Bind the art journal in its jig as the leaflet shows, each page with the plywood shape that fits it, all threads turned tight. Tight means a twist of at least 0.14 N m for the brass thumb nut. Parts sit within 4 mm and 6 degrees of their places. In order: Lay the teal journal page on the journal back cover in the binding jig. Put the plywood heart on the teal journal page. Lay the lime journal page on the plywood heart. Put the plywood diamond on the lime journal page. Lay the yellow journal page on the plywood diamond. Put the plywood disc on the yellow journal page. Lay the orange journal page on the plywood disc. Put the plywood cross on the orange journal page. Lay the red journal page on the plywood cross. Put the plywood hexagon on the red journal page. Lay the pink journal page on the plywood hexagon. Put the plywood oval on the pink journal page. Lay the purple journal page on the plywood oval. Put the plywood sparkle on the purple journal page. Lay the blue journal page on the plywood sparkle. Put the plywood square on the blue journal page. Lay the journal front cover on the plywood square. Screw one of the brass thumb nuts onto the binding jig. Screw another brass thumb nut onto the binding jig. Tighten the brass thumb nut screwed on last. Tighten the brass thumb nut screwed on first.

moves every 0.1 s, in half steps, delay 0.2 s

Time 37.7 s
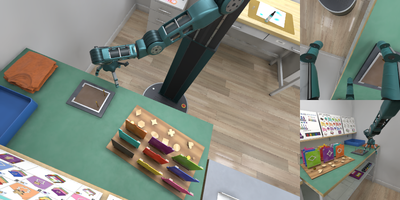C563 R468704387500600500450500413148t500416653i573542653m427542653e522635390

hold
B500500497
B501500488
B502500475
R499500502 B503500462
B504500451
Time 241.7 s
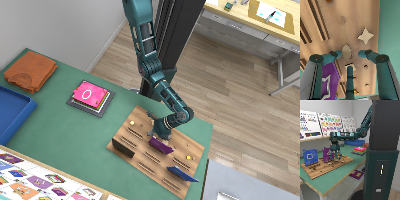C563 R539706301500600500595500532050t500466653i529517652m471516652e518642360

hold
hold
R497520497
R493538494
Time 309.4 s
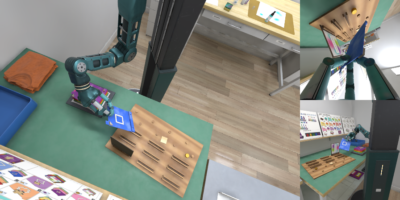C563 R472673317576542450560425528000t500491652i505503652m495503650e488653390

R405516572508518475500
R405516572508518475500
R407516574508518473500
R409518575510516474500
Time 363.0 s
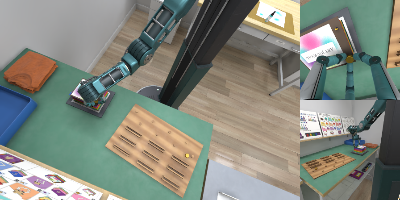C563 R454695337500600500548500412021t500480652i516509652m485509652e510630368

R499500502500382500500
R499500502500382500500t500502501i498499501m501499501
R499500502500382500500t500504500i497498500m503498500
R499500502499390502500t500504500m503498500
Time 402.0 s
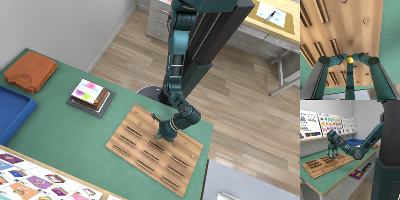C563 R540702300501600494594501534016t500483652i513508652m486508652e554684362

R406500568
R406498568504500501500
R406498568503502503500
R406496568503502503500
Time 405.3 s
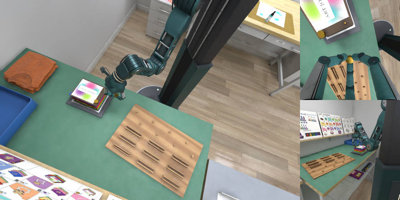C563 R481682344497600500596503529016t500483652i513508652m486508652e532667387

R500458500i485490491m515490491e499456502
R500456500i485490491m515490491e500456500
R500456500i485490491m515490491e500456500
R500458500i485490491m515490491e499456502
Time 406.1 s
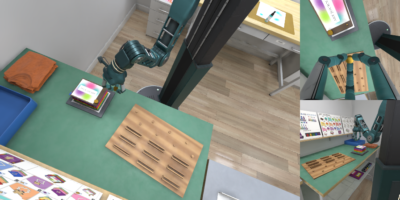C563 R481665344497600500596503529016t500483652i513508652m486508652e533649388

Ri485490491m515490491
Ri485490491m515490491
Ri485490491m515490491
Ri485490491m515490491
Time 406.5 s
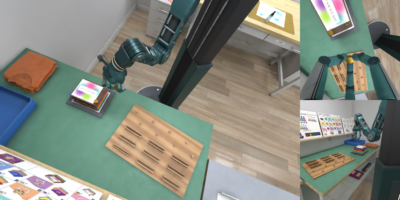C563 R481664344498600500596502528016t500483652i513508652m486508652e533648388

R489508509i485490491m515490491
R471522519i485490491m515490491
R453544532501502498500i485490491m515490491
R440562538i485490491m515490491
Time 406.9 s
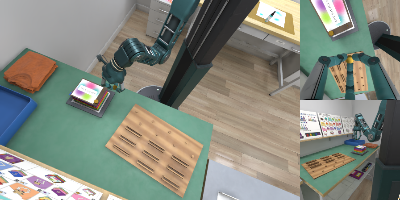C563 R478666345497600500596503529016t500483652i513508652m486508652e532649389

R437576542501502498500i485490491m515490491
R442582539i485490491m515490491
R455572530500502500500i485490491m515489491
R472556523500502500500i485489491m515489491
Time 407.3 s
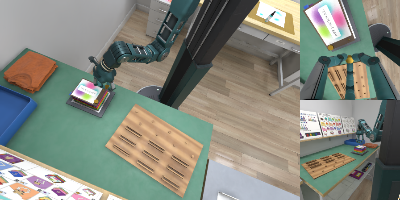C563 R466681353500600500596500527016t500483652i513508652m486508652e532650395

R486534512i485489491m515489491
R494518507i485489491m515489491
R495504503i485489491m515489491
R498500501i485489491m515489491
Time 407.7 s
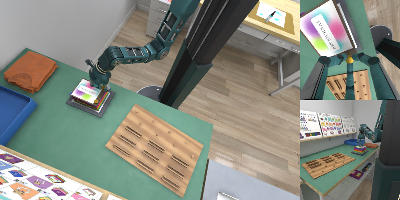C563 R462689356500600500596500526016t500483652i513508652m486508652e532650396

Ri485489491m515489491
Ri485489491m515489491
Ri485489491m515489491
Ri485489491m515489491
Ri485489491m515489491
Ri485489491m515489491
R500500500i485489491m515489491
R500508500i485489491m515489491
R499520502i485489491m515489491
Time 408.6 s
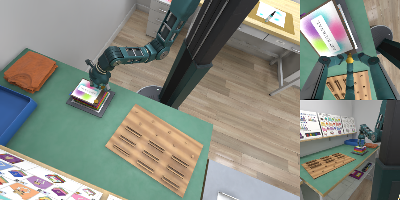C563 R462689357500600500596500526016t500483652i513508652m486508652e532650396

R501524502i485489491m515489491
R499518502i485489491m515489491
R500512500i485489491m515489491
R500510500i485489491m515489491
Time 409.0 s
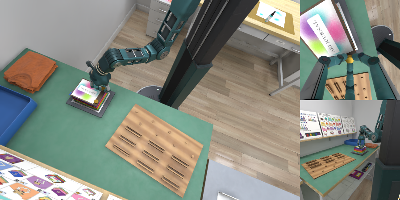C563 R462693357500600500596500527016t500483652i513508652m486508652e533650397

R500508500500502500500i485489491m515489491
R500504500500508500500i485489491m515489491
R502502501500540500500i485489491m515489491
R502502501501582498500i485489491m515489491
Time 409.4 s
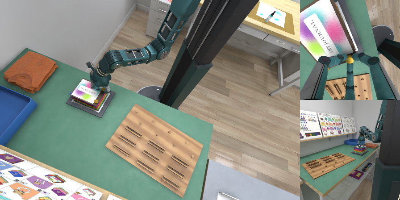C563 R462695357500600500597500524016t500483652i513508652m486508652e533650397

R500502500501608498500i486489491m515489491
R500502500500616500500i486489491m515489490
R500502500500618500500i486489491m515489490
R500502500502618501500i486489491m515489491
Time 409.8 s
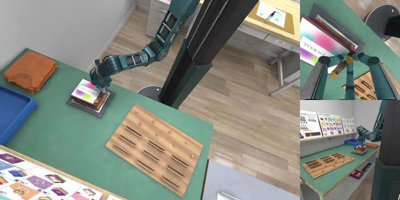C563 R462695357500600499591500459016t500483652i513508652m486508652e528648391

R500500500502588499500i486489491m515489491
R499500502502546499500i486489491m515489491
R499500502500516500500i486489491m515489491
Ri486489491m515489491
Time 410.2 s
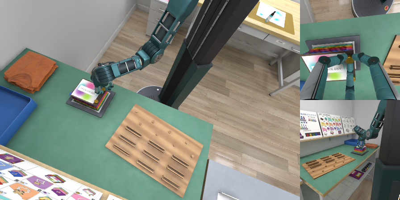C563 R462695357500600500550500414016t500483652i513508652m486508652e521644384

Ri486489491m515489491
Ri486489491m515489491
Rt500511494i487490492m514490492
R500500500t500505498i494495497m506495497
R498500499501496498500t500499500i500500501m499500500
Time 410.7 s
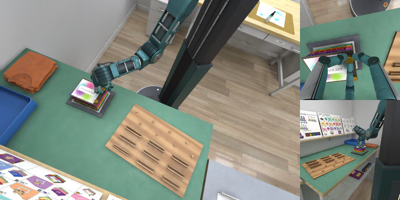C563 R462695357500600500549500413016t500484652i513508652m485508652e521643384

R499500498501464498500t500499500i501500500
R499502498498422499500t500499500i501501500m499501500
R500502500498394501500t500498500i501501499m498501500
R499500502499386502500t500501500i499499499m501499500
R500498500499384502500t500504499i495497498m504498499
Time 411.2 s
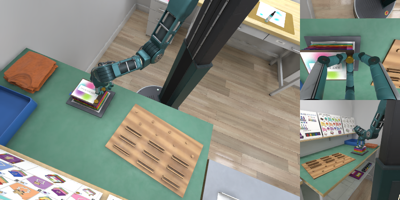C563 R462695356501600500576499436021t500481653i516509653m484509652e526647389

R500500500499384502500t500509497i489493495m511494495
R498500501499410502500t500513494i483490491m515491491
R498500499499450502500i483490490
R498498499500512500500i484491491
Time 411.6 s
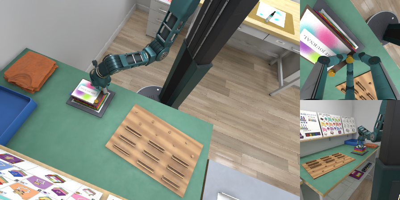C563 R462695357500600500599500511017t500482652i514508652m486508652e532650396

R500500500500570500500t500508496i489493494m509495495
R500500500500606500500
R500498500500618500500t500509495i487493493m511494494
R500498500500618500500t500511495i486492492m512493493
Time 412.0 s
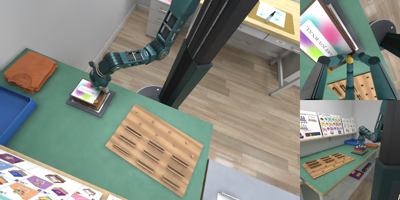C563 R462695357500600500600500492016t500483652i514508652m486508651e530649393

R500500500502616501500
R500498500502590501500t500505498i494496497m506497497
R500498500502552501500t500499500i501500500m499500500
R500498500501490498500t500499500i501501500
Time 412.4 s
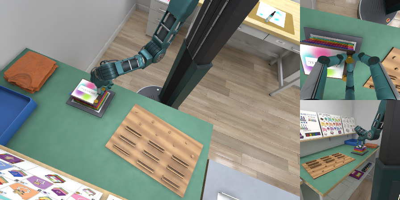C563 R462695356500600500562500422016t500482652i514508652m486508651e522644385

R500500500501428498500t500498500i501501500m499501500
R501500502500392500500t500498500i501501500m498501500
R501500502500384500500t500499500i499500500m499500501
R499500502498382499500t500501500i498499499m501500500
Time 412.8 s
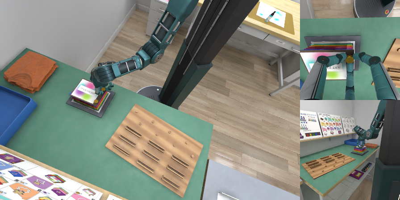C563 R462695356500600500576500435021t500480652i516509653m485509652e526647388

R500500500498384501500t500507498i492495496m507496497
R498500499498410501500t500503500i498499500m502499500
R498498499499450502500t500501499i498499499m501499499
R500498500499512502500t500506497i491495495m507496496
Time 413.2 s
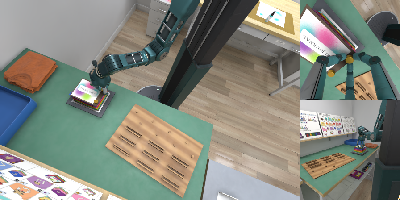C563 R462695357501600500599499511018t500481652i514508652m486508651e532650396

R502500501500570500500t500510495i485491491m514492492
R501500498500606500500i486492492
R499500498500618500500t500511495i486492492m514492492
R498500499500618500500
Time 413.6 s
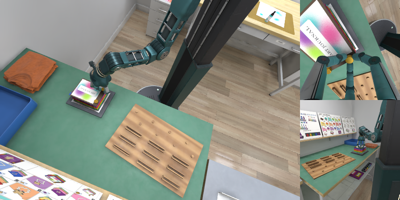C563 R462695357501600500600499492016t500482651i514508651m486508651e530649393

R500498500502618501500t500510496i487492493m512493494
R500498500502592501500t500504498i494496497m506497497
R499498502502552499500t500499500i501500500m501500500
R499500502501488498500t500499500m499500500
